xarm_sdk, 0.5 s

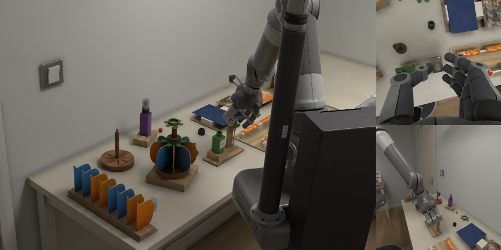R 597 -2 132, 41 7 -91, 35 -93 9, 23, tips 0 -24 175, 30 22 178, 0 22 178, -30 22 178. Base. Camera -1093 693 1050, 85 -26 -46, -26 -96 5
arm.set_servo_cartesian([596.5, -2.1, 132.2, 174.6, -24.3, 22.8])
arm.set_gripper_position(129)
arm.move_thumb(0.0, -24.1, 175.5)
arm.move_index(30.3, 22.4, 178.0)
arm.move_middle(0.0, 22.4, 178.0)
arm.move_ring(-30.3, 22.4, 178.0)
base.move(0.0, 0.0, 0.0)

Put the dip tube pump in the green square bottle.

arm.set_servo_cartesian([597.4, -1.6, 134.1, 174.6, -24.3, 22.8])
arm.set_gripper_position(57)
arm.move_thumb(0.0, -18.5, 175.6)
arm.move_index(30.3, 15.5, 178.0)
arm.move_middle(0.0, 15.5, 178.0)
arm.move_ring(-30.3, 15.5, 178.0)
base.move(-0.1, 0.0, 0.0)
